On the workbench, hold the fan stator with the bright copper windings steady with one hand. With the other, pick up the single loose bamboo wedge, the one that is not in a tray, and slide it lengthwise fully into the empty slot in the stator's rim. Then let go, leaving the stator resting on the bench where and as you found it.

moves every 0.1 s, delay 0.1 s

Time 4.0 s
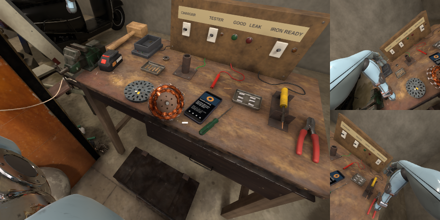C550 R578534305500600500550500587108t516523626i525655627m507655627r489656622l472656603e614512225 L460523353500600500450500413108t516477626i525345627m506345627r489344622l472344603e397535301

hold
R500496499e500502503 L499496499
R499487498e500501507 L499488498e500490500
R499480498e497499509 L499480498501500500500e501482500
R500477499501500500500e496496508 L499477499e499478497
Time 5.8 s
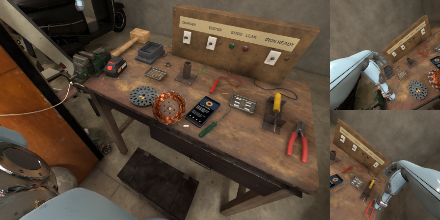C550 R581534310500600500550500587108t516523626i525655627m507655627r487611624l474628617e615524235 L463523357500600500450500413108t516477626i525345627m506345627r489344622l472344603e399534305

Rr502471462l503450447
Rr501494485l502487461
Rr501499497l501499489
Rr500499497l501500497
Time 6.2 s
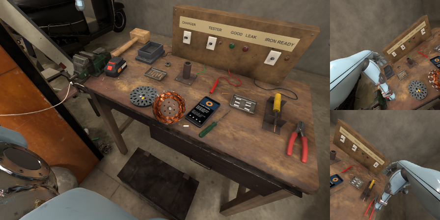C550 R581534310500600500550500587108t516523627i526655627m507655627r490564577l479560566e615524235 L463523357500600500450500413108t516477626i525345627m506345627r489344622l472344603e399534305

Rr500499497l501500497
Rt500501500i500499500m500499500r500500495
R499505506500499500500t500508502i500488500m500488500e500498499
R497513515500497500500t500510502r500500498e500499500
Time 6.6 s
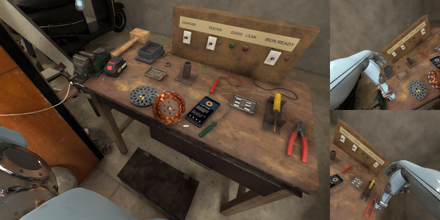C550 R581534310500600500550500587108t516524627i526654627m507654627r491563573l480560563e615524235 L463523357500600500450500413108t516477626i525345627m506345627r489344622l472344603e399534305

R495521525500495500500t500510500i500488500m500488500e498508508
R494528534500493500500t500510499i500488500m500488500e496516515
R493532538500493500500t500511499i500488500m500488500
R493533538500493500500t500507500i500488500m500488500
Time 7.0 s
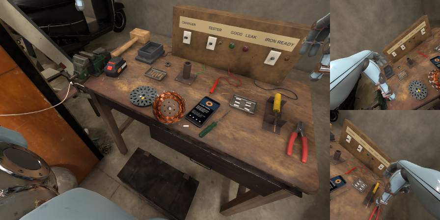C550 R578547324500600499541501591080t516538629i526634627m506635627r491563572l480560563e613529241 L462523357500600500450500413108t516477626i525345627m506345627r489344622l472344603e399534305

R493532538501492500500t500505499i500488500m500488500e492526518
R493532538501492500500t500505499i500488500m500488500e490527518
R493532538501493500500t500509500i500488500m500488500e489523518
R492532538501493500500t500511500i500488500m500488500
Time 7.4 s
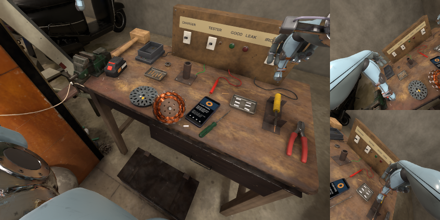C550 R575561342500600498530502595058t516545628i526619627m506620627r491563572l480560563e608539249 L463523357500600500450500413108t516477626i525345627m506345627r489344622l472344603e399534305

R492533539501492500500t500511500i500488500m500488500
R493532539501492501500t500511499i500488500m500488500
R493532538501493501500t500511499i500495500m500495500
R493533538501493500500t500511499i500496500m500496500
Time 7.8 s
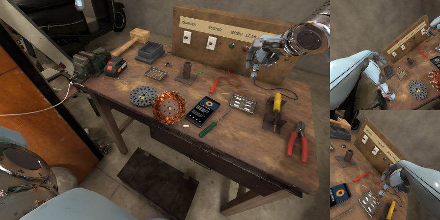C550 R572573357500600497520503598032t516557628i526606627m506606627r491563572l480560563e603545256 L462523357500600500450500413108t516477626i525345627m506345627r489344622l472344603e399534305

R493536535501493500500t500511501
R494539529501494500500t500511499
R496541520502496500500t500506500i499498499m500497499r500500499l500500499
R498540511502498500500t500506497i499494498m500494498r500500496l500500497e491518502
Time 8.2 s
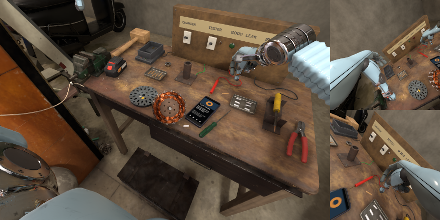C550 R569590371500600497510503599016t516571627i526604627m506604627r491563572l480560563e594552264 L462523357500600500450500413108t516477626i525345627m506345627r489344622l472344603e399534305

R500535503t500500501i500500501m501500500r500500499l501500500
R500526500t500503499i500499500m500499500r500500499l501500500
R500517500t500499500i501503501m500503501r500500502l501500502
Ri500502500
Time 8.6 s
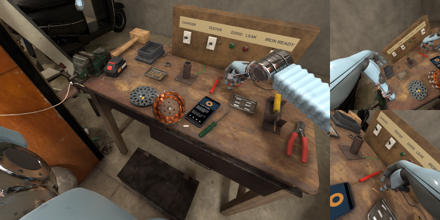C550 R569604373500600498509502600010t516575627i525602627m507602627r491563571l480560562e591559264 L463523357500600500450500413108t516477626i525345627m506345627r489344622l472344603e399534305

hold
R500499499
hold
R500503500
R500508500
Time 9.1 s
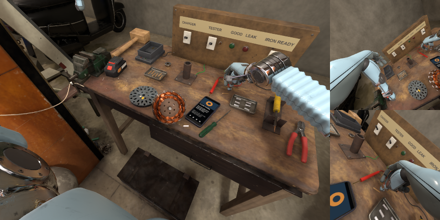C550 R569605373500600498509502600012t516575626i525604627m507603627r491563572l480560563e591560264 L462523357500600500450500413108t516477626i525345627m506345627r489344622l472344603e399534305

R500513499
R500517499
R500516500
R500511500
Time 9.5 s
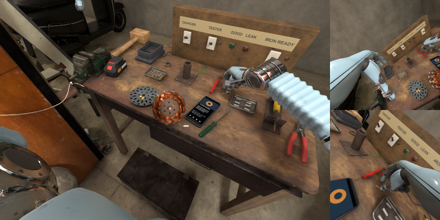C550 R569610373500600498509502600012t516575626i525604627m507603627r491563572l480560563e590563264 L462523357500600500450500413108t516477626i525345627m506345627r489344622l472344603e399534305

R500505499
L500500500
hold
Rt500504500i500496500m500495500
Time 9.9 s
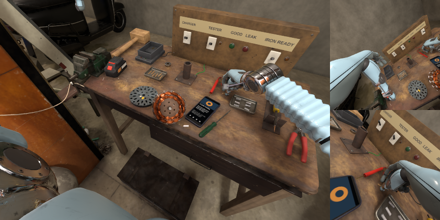C550 R569612373500600499509501600012t516575626i525604627m507603627r491563572l480560563e589564264 L462523357500600500450500413108t516477626i525345627m506345627r489344622l472344603e399534305

Rt500505500
R501505499i500496500
R501505500t500499499i500496500m500496500
Rt500507497i500496500m500496500
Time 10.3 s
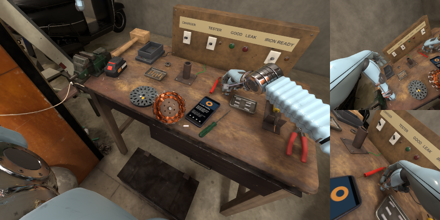C550 R569612373500600498509502600005t516577627i525599627m507598627r491563572l480560563e590564264 L462523357500600500450500413108t516477626i525345627m506345627r489344622l472344603e399534305

Rt500507498i500496500m500496500
Rt500502500i500496500m500497500
hold
Rt501502499m500501500
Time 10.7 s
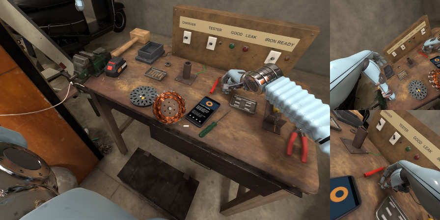C550 R569613373500600499509501600000t516582625i525595627m507594627r491563572l480560563e589564264 L462523357500600500450500413108t516477626i525345627m506345627r489344622l472344603e399534305

Rt501503499m500498499r500500498l500500499
Rt501511496i498495498m499493497r500500496l501500497
Rt502517493i497490497m499489496l501500496
R501503495t502517492i498490497m499489496r500500496l501500496
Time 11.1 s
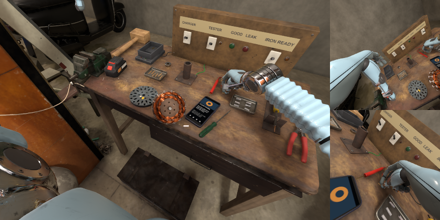C550 R569613373500600499509501600000t516584625i525593626m506592626r491563570l480561561e589564264 L462523357500600500450500413108t516477626i525345627m506345627r489344622l472344603e399534305

R501502493r499500496l501500497
R500501491i498491497r499500496l501500497
R500500492r499500496l500500497
R500498495r500500496l500500497
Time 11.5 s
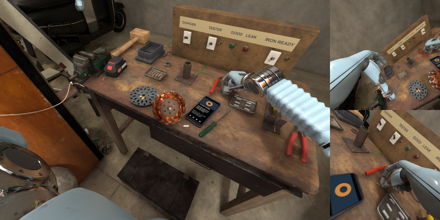C550 R569613370500600499509501600000t516586624i525592626m506592627r491562565l479561556e591565262 L462523357500600500450500413108t516477626i525345627m506345627r489344622l472344603e399534305

R500495498t502513494i498493497m500491496r500500496l500500497
R500488500t502509496i499495498m500494497r500500496l500501497
R500483500i499494498m500494497l500501497
R500489499t501502499i500498500m500499500r499502499l501501499
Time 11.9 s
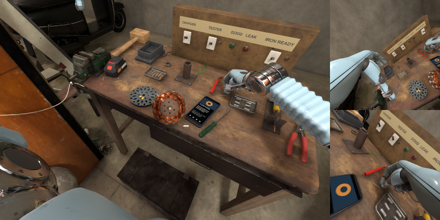C550 R569609370500600498509502600000t516586624i525592626m507592626r491562561l478562552e592564261 L462523357500600500450500413108t516477626i525345627m506345627r489344622l472344603e399534305

R500497499t502516492i497490497m499491496
Rt502518491i497489496m499489496r499502499l501500500
Ri497489496l500500499
R500499500t502516492i497490496m498490496
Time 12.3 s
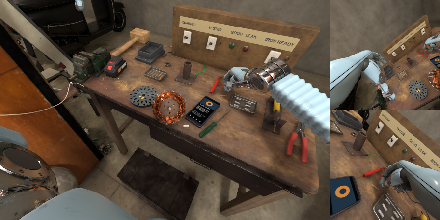C550 R569607369500600498509502600000t517587624i526592627m509592627r490563560l479562552e593563261 L462523357500600500450500413108t516477626i525345627m506345627r489344622l472344603e399534305

R500497500t500508495i498496498m497496497r500500502l500500502
R500496500t500495500i500505500m498506500r500500505l501499504
R500495500t500486502i500512501m498513501r501500511l502497508
R500496499t500487502i500511501m499513502l501499508
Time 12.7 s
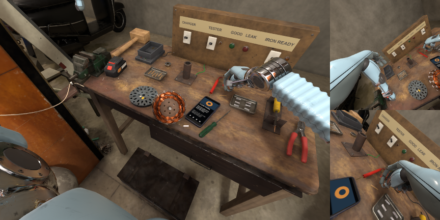C550 R569606370500600498509502600000t517585623i526595627m507594627r490563563l478562555e593562262 L462523357500600500450500413108t516477626i525345627m506345627r489344622l472344603e399534305

R500497499m500508501r500500506
Rr499500503l501500502
Rl501500502
hold
R500501500t500500501m500499500
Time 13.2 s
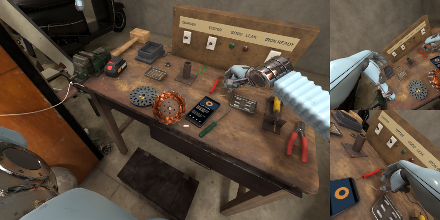C550 R569605369500600498509502600014t517574625i526605628m507605628r490563572l479560563e593562262 L462523357500600500450500413108t516477626i525345627m506345627r489344622l472344603e399534305

R497504500i500499500
R493508499t499501501i499499500
R491513499m500499499e497504501
R492515499
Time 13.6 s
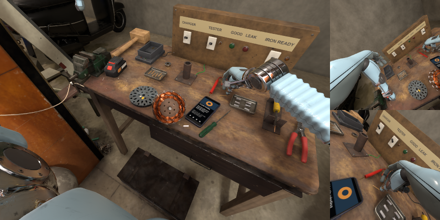C550 R567608369500600498509502600014t516574627i526604628m506604628r490563572l479560563e592563262 L462523357500600500450500413108t516477626i525345627m506345627r489344622l472344603e399534305

R495512499
R498509499
hold
R501503499
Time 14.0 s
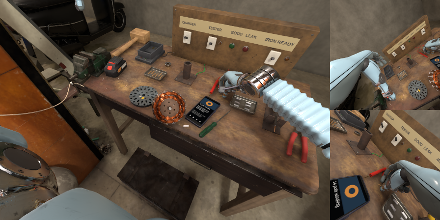C550 R565612369500600499509501600012t516574627i525603627m506603627r490563572l479560563e591565262 L462523357500600500450500413108t516477626i525345627m506345627r489344622l472344603e399534305

Rt500504500i500495500m500495500
Rt500505499
Rt500502500i500495500
Rt501499499i500495500m500496500
Ri500495500m500496500
